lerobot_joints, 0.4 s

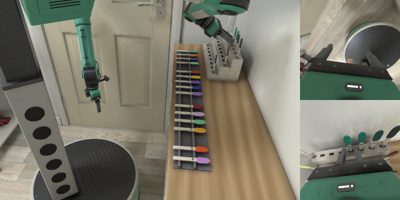R joints 74 18 -108 83 23 -88 118, 720 -141 974, 69 -47 -55, -57 -82 0, 27. L joints 27 33 -121 76 14 -36 104, 175 253 526, 0 0 -100, -2 -100 0, 110. Torso joints 797. Camera -77 -839 1412, 39 68 -62, 88 -48 1
{"right_j1.pos": 74.1, "right_j2.pos": 17.6, "right_j3.pos": -107.8, "right_j4.pos": 82.5, "right_j5.pos": 22.5, "right_j6.pos": -88.4, "right_j7.pos": 118.2, "right_grip.pos": 24, "left_j1.pos": 27.3, "left_j2.pos": 32.6, "left_j3.pos": -121.2, "left_j4.pos": 76.4, "left_j5.pos": 13.6, "left_j6.pos": -36.4, "left_j7.pos": 104.3, "left_grip.pos": 100, "t1.pos": 796.6}

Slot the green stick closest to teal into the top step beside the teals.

{"right_j1.pos": 75.2, "right_j2.pos": 20.4, "right_j3.pos": -100.5, "right_j4.pos": 90.1, "right_j5.pos": 38.4, "right_j6.pos": -88.3, "right_j7.pos": 113.2, "right_grip.pos": 24, "left_j1.pos": 27.3, "left_j2.pos": 32.5, "left_j3.pos": -121.2, "left_j4.pos": 76.3, "left_j5.pos": 13.6, "left_j6.pos": -36.4, "left_j7.pos": 104.3, "left_grip.pos": 100, "t1.pos": 797.1}
